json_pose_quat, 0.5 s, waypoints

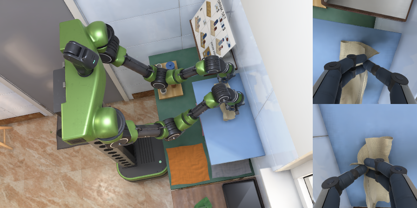R 682 -107 426, 10 0 -99, -99 5 -10, 0, tips 0 -4 141, 12 7 144, -12 6 144. L 682 65 425, 10 0 -99, 99 5 10, 0, tips 0 5 142, 12 -5 144, -12 -5 144. Base. Camera 350 -612 1825, -6 40 -91, 98 -16 -13
{"right": {"position": [0.682, -0.107, 0.426], "rotation": [0.036, -0.687, 0.725, -0.035], "gripper": 0.000, "thumb": [0.000, -0.004, 0.141], "index": [0.012, 0.007, 0.144], "middle": [-0.012, 0.006, 0.144]}, "left": {"position": [0.682, 0.065, 0.425], "rotation": [0.037, 0.687, 0.725, 0.037], "gripper": 0.000, "thumb": [0.000, 0.005, 0.142], "index": [0.012, -0.005, 0.144], "middle": [-0.012, -0.005, 0.144]}, "base": [0.000, 0.000, 0.000]}

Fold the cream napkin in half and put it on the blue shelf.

{"right": {"position": [0.668, -0.106, 0.453], "rotation": [0.064, -0.685, 0.723, -0.065], "thumb": [0.000, 0.011, 0.132], "index": [0.012, -0.006, 0.137], "middle": [-0.012, -0.006, 0.138]}, "left": {"position": [0.667, 0.067, 0.453], "rotation": [0.061, 0.682, 0.726, 0.063], "thumb": [0.000, -0.012, 0.132], "index": [0.012, 0.008, 0.137], "middle": [-0.012, 0.009, 0.138]}}
